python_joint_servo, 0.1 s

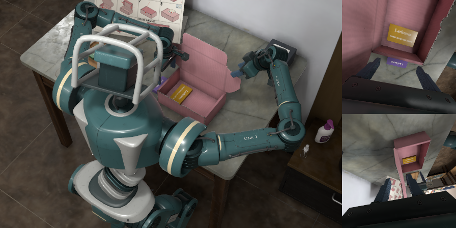R joints 92 51 -86 90 -58 70 -53, 511 -156 239, 2 63 -77, -100 5 1, 44. L joints 97 34 -108 104 93 -76 -22, 440 128 109, 0 1 -100, -100 0 0, 97. Torso joints 348. Base. Camera -570 -594 1569, 48 33 -82, 55 -83 -1
right.servo_j([1.601, 0.894, -1.501, 1.563, -1.015, 1.225, -0.917])
right.gripper.move(0.044)
left.servo_j([1.699, 0.601, -1.880, 1.817, 1.619, -1.327, -0.380])
left.gripper.move(0.097)
torso.move(0.348)
base.move(0.000, 0.000, 0.000)

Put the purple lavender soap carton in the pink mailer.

left.servo_j([1.651, 0.644, -1.908, 1.818, 1.563, -1.287, -0.434])
left.gripper.move(0.099)
